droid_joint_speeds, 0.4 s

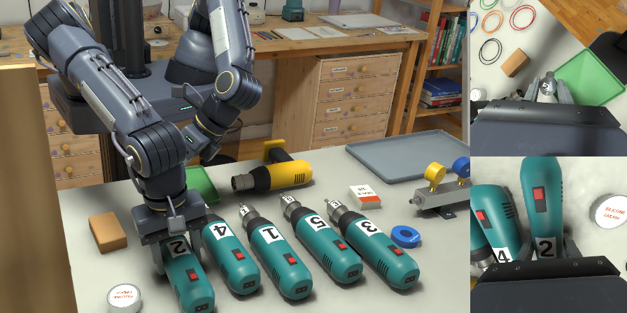R joints 9 73 17 42 -31 68 -164, 672 -199 26, 1 13 -99, -15 -98 -13, 55. L joints -36 69 -25 69 46 64 33, 492 -131 84, -27 -52 -81, -61 74 -27, 35. Torso joints 528. Camera 1245 -460 574, -74 47 -48, 52 85 4

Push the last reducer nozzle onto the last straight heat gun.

[0.00, -0.01, 0.00, 0.00, 0.00, 0.00, 0.00, 0.63, -0.39, -0.02, -0.22, 0.11, -0.38, -0.50, -0.43, 0.82, -0.003]
